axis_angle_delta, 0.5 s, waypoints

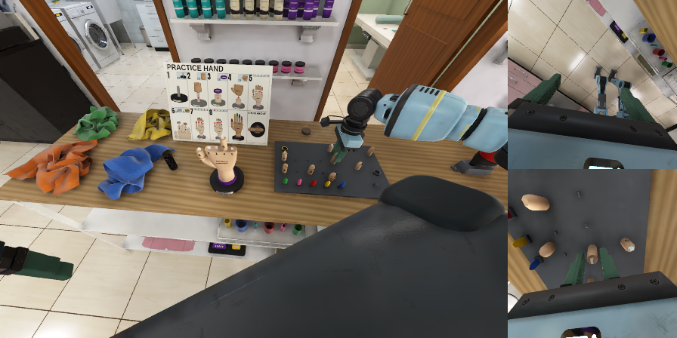R 455 -494 848, 0 0 -100, 88 -47 0, 28. L 327 263 1032, 0 0 -100, 0 -100 0, 110. Base. Head -24 51. Camera 180 -31 1312, 57 -26 -78, -41 -91 0

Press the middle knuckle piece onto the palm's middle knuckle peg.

right position: 0.0 0.0 -0.2; gripper: 0.2
left position: 0.0 0.0 0.0
base: 0.0 0.0 0.0
